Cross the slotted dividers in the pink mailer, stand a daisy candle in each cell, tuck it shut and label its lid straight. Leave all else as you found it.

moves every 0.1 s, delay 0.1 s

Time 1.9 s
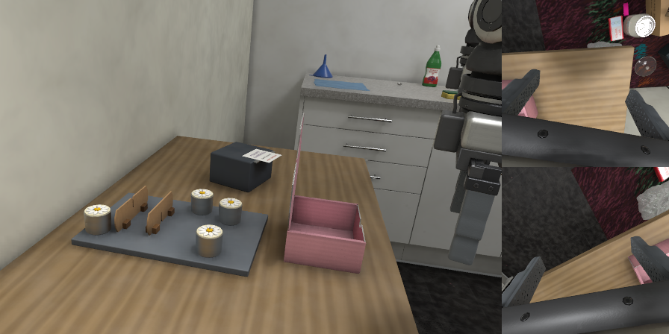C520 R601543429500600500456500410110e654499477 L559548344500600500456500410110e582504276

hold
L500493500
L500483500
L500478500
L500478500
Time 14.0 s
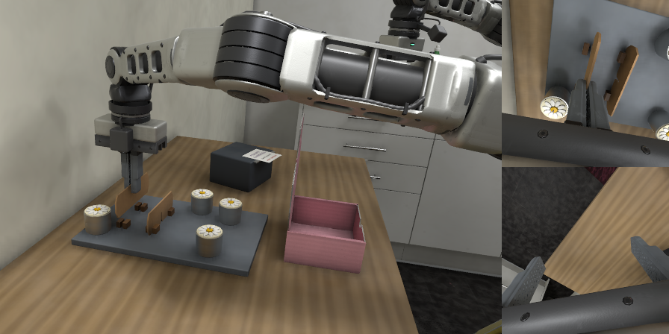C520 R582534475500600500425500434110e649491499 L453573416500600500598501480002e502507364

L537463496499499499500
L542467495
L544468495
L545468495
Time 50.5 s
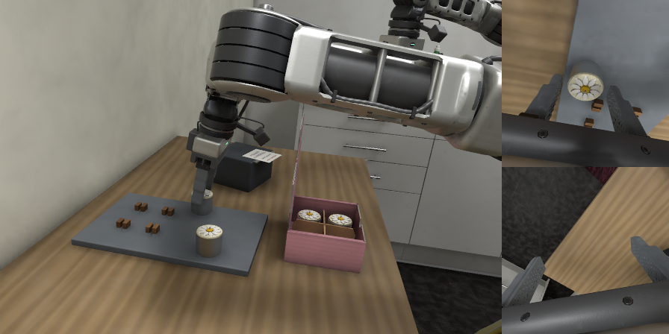C520 R582534475500600500425500434110e649491499 L482581428483599503483500401058e502508357

hold
L501500500500500500483
hold
L500500500
hold
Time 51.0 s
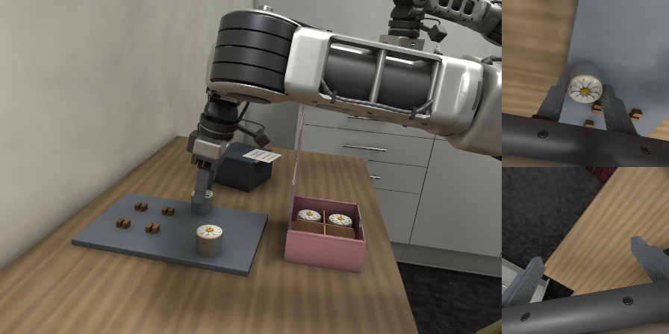C520 R582534475500600500425500434110e649491499 L482581428483598503483500401043e502508358

hold
hold
L500491500
L500480500
L500467500
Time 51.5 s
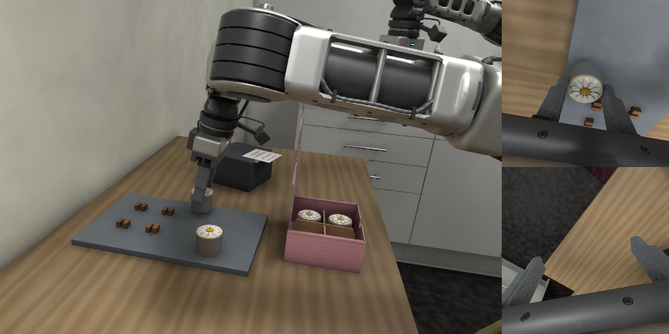C520 R582534475500600500425500434110e649491499 L482579428483599503483500401043e502508357

L500459500
L500457500
L500460500e504482498
L500469500
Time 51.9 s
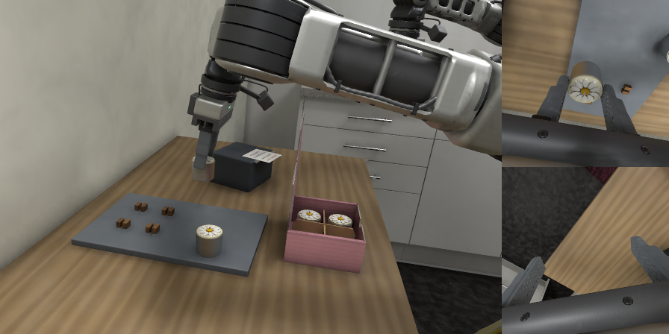C520 R582534475500600500425500434110e649491499 L482562428483599503483500401043e503502355

L500479501
L500490500
hold
hold
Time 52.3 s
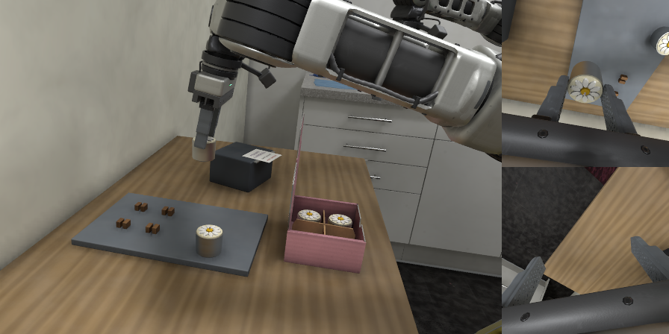C520 R582534475500600500425500434110e649491499 L482554428483599503483500401043e504498355

hold
B498500504
B491500516
B482499532
R500499498 L500499498 B473499547
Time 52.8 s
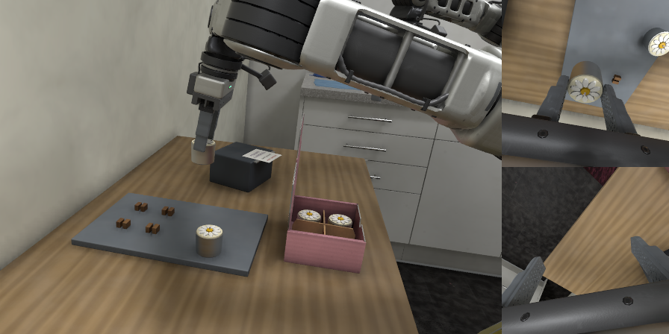C520 R580534472500600500427500431110e647491498 L482554422483599502486500401043e505498352

L500499498 B466499558
L500499498 B462498566
R500500499 B461497568
B463497566
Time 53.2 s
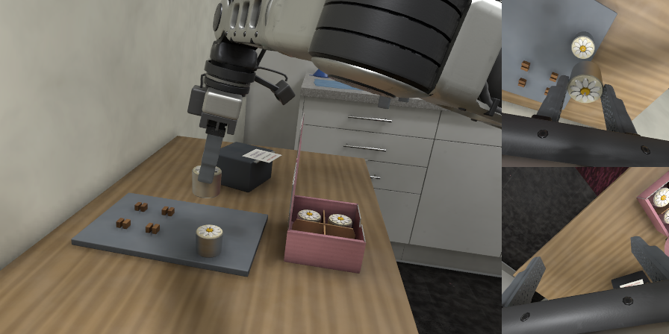C520 R576534451500600500441500419110e638491491 L489554384483599499505500400043e522498322

B467498559
B473499548
B481500534
R500500501 L499500502 B490500517
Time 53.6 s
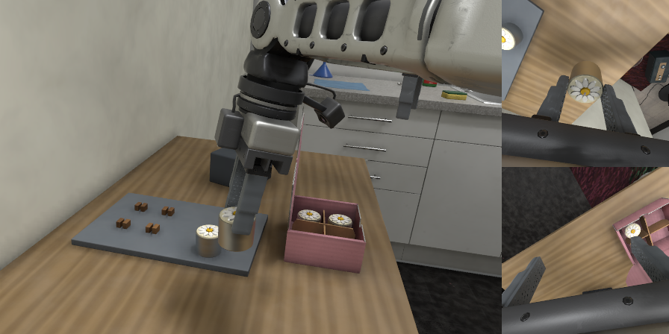C520 R575534433500600500455500411110e629491481 L501554352483598497521500402043e546498294

hold
R500500502 L499501503
L500500501
hold
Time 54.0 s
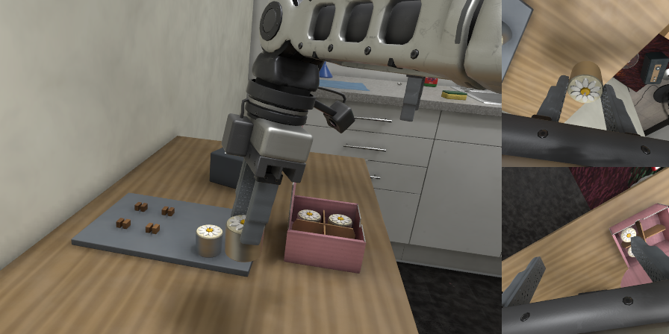C520 R576534431500600500456500410110e628491479 L502554350483599496523500403043e550498291

hold
L500500500
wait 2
L508502506500502500500
L517504513500504500500
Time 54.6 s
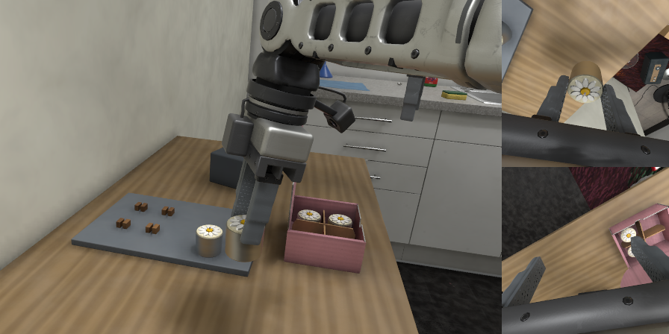C520 R576534431500600500457500410110e628491479 L502554349483598496523500403043e550498291

L527505521500506500500
L533507528500508500500
L536509532500509500500
L536510535500509500500
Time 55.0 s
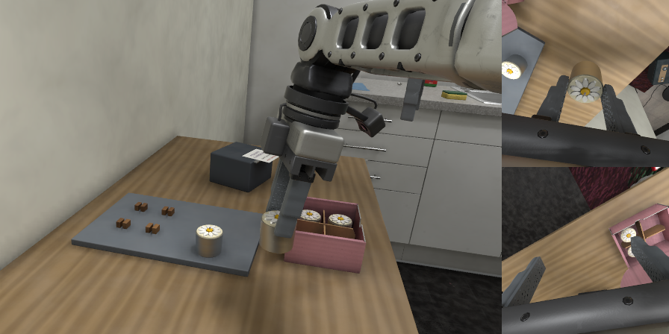C520 R576534431500600500457500410110e628491479 L514557360483598498512500401043e549497293

L533510537500510500500e494496529
L531510539500510500500e495495533
L528510541500509499500e495498537
L524511543500509499500e496501540
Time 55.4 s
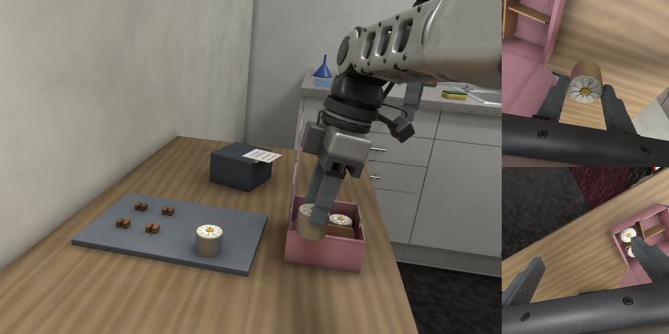C520 R576534431500600500457500410110e628491479 L528561377482598500498499400043e546496305

L519511543500508500500e498503541
L515510541501507500500e500504538
L510507532501506500500
L506505521500505500500
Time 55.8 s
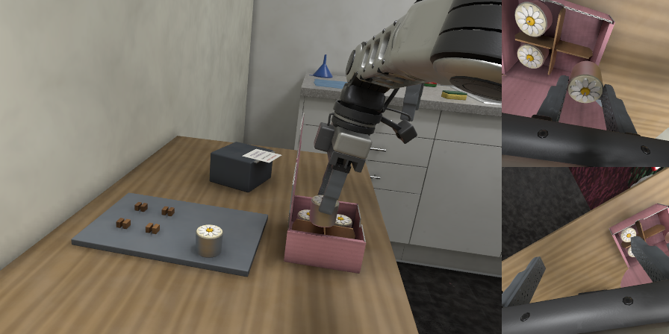C520 R576534431500600500457500410110e628491479 L535566396483599502486500401043e544497322

L503503511
hold
L499499500501500500500
hold
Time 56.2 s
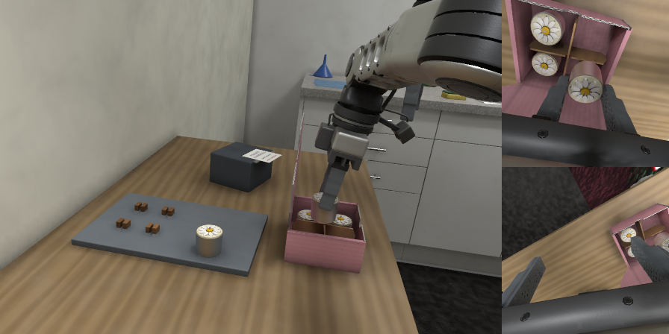C520 R576534431500600500457500410110e628491479 L535567400483599502483500401043e545498328

L499501500
L493508502
L487516503
L489523502
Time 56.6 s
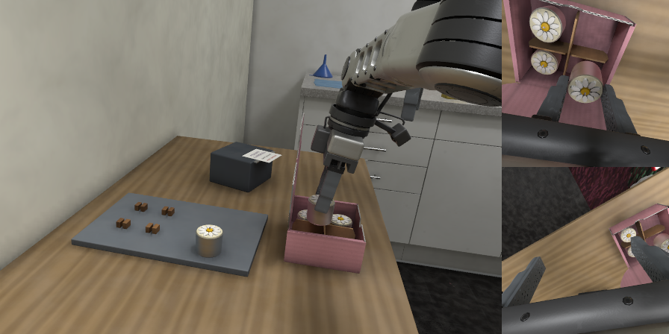C520 R576534431500600500457500410110e628491479 L533569401483599503483500401043e544499328

L494525501
L497524500
L499520499
L500516499
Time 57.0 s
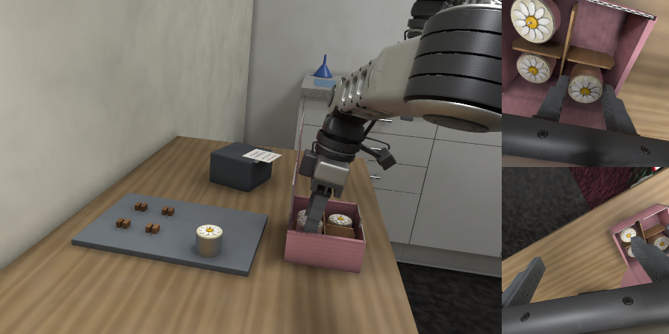C520 R576534431500600500457500410110e628491479 L531580401483599503483500401043e543505330

L501513500
L500507501
L500502500
hold
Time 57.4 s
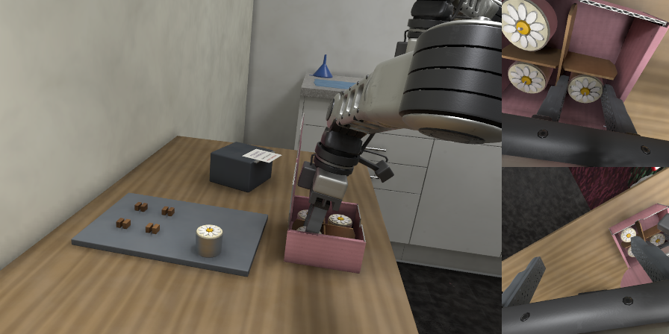C520 R576534431500600500457500410110e628491479 L531584401483599503483500401043e543508331

hold
hold
L500501500500500500503
hold
L500499500
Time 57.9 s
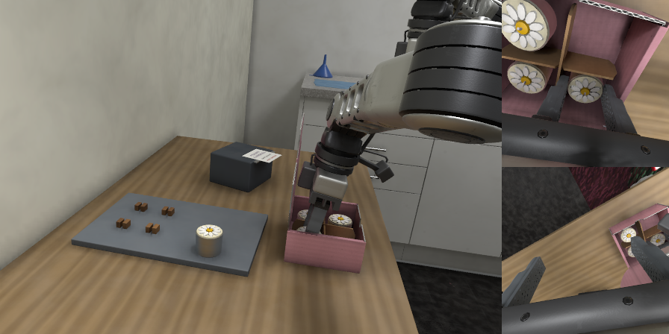C520 R576534431500600500457500410110e628491479 L531584401483599503483500401044e543508331

L501490499
L502479500
L504472500
L504471497
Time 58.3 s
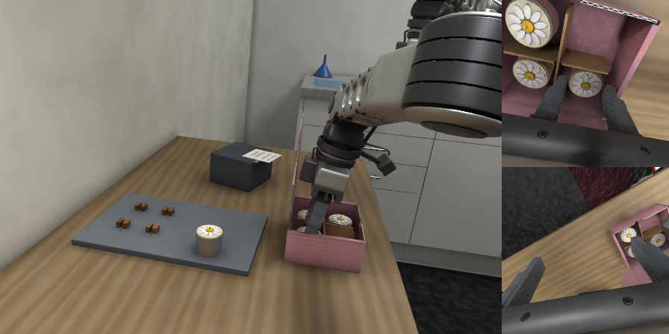C520 R576534431500600500457500410110e628491479 L531579401483598503483500401046e543505330

L500473486500502500500
L497478473500505500504
L493487459500507500500e500490457
L489496451500509500506
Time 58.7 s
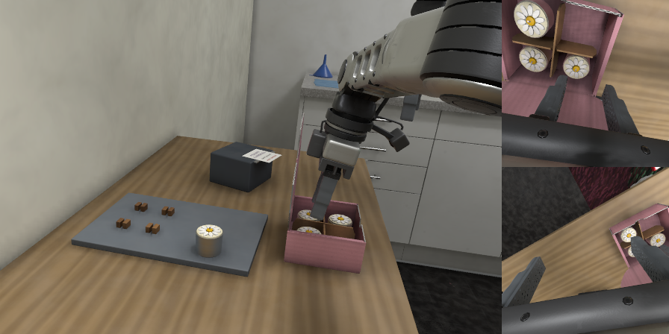C520 R576534431500600500457500410110e628491479 L532568395483598504480500402047e544500322

L485500449500510500500
L479501453500511500503
L468500465499511499500
L458500480499511499503
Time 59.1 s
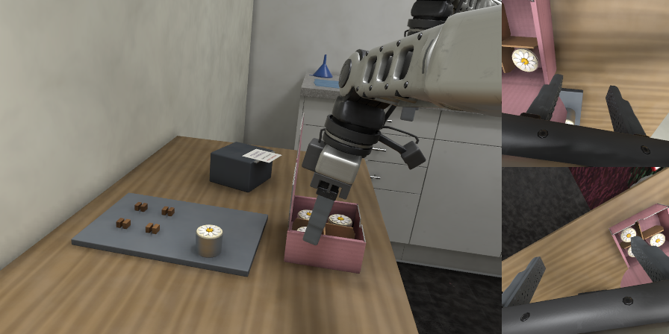C520 R576534431500600500457500410110e628491479 L526567373483598507465501406056e547500299

L453502501499510500500
L453504518500510501503e492504529
L458505531500510501500
L464507538500510500500
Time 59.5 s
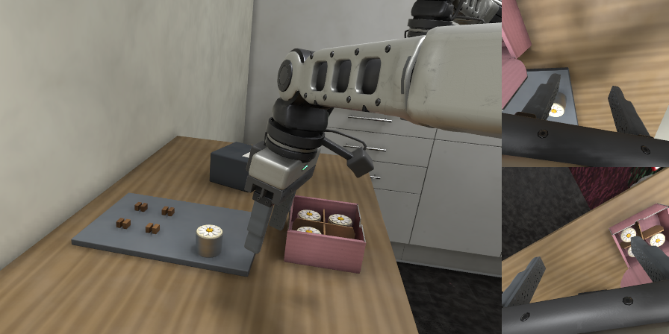C520 R576534431500600500457500410110e628491479 L507568371485599509451500413062e545503301

L470509543500509500500
L476509542500508501504
L484507533500507501500
L490505523500505501500
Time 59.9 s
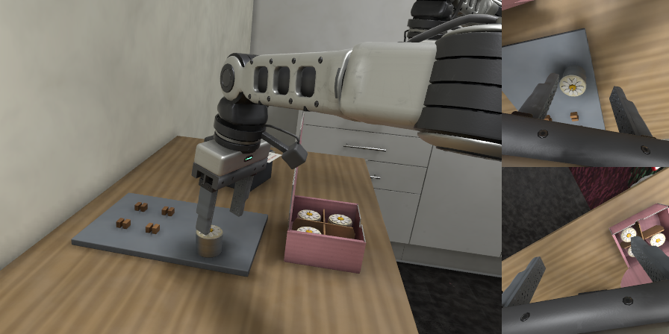C520 R576534431500600500457500410110e628491479 L492571386487599510440500420066e542509323

L495503512
hold
hold
hold
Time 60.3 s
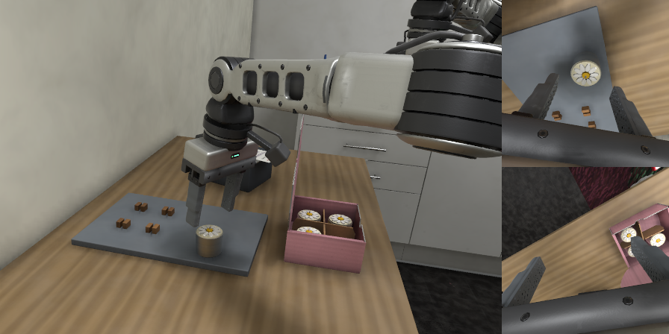C520 R576534431500600500457500410110e628491479 L489572392487599511436500423066e543511331

L500509500500500500495
L500518500500500500492
L500522501
L500518501
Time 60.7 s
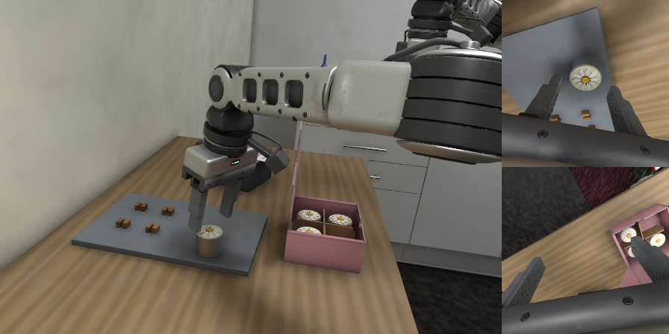C520 R576534431500600500457500410110e628491479 L489576392487599511436500423058e543513331

L501511500
hold
hold
L500500500500500500482
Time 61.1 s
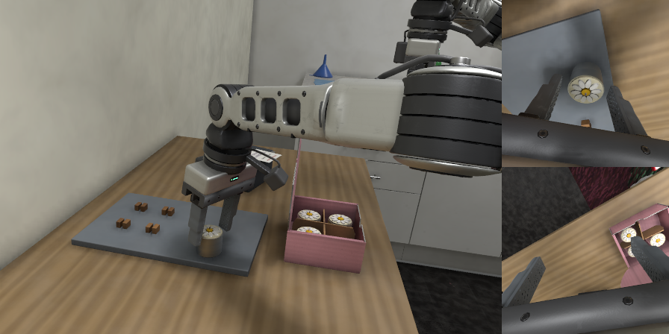C520 R576534431500600500457500410110e628491479 L490581392487599511436500423058e543516332

hold
hold
hold
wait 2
L500488500
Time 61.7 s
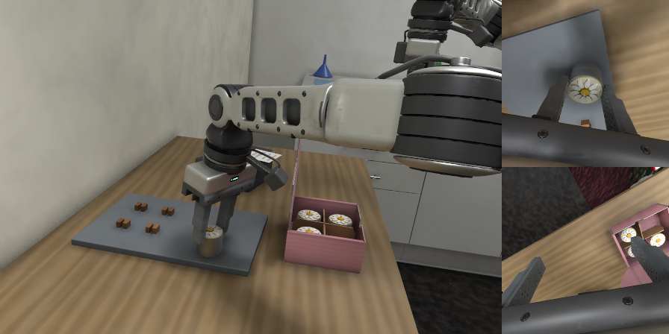C520 R576534431500600500457500410110e628491479 L489581392487599511436500423043e543516332

L501477498
L506469487500497500500
L513470474500495500500
L520479462500493500500e499478450
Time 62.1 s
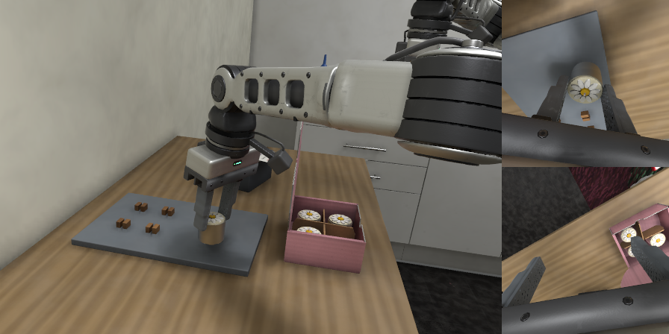C520 R576534431500600500457500410110e628491479 L491573390487599510437500422043e542511328

L526491456500491500500e503483444
L534497457500490499500e506489447
L541499464500490499500
L547499476500490499500
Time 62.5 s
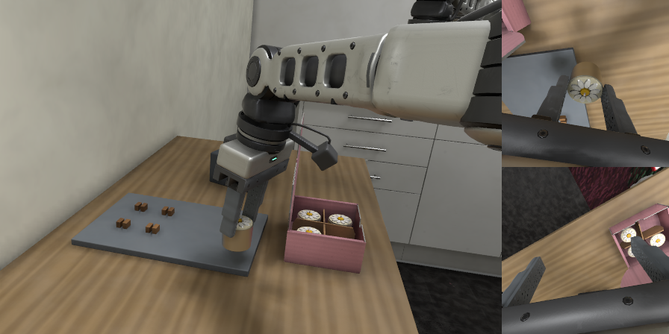C520 R576534431500600500457500410110e628491479 L503567373485598509447500415043e544503305

L551499490500490499500
L550500508499490500500
L546501524499489500500
L541500536500489499500e495488538
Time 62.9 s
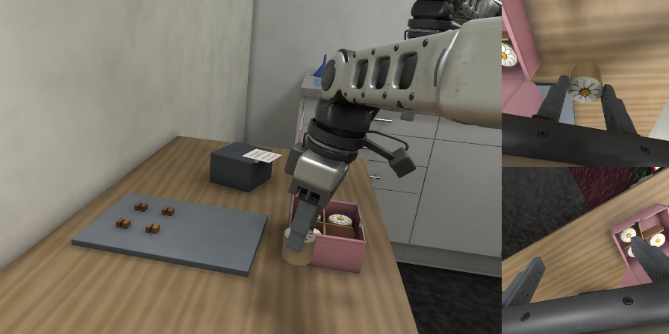C520 R576534431500600500457500410110e628491479 L524567370484598507461500408043e547501296

L536500541500490499500
L531500542500490500500
L527500541500491500500
L521500533500493500500
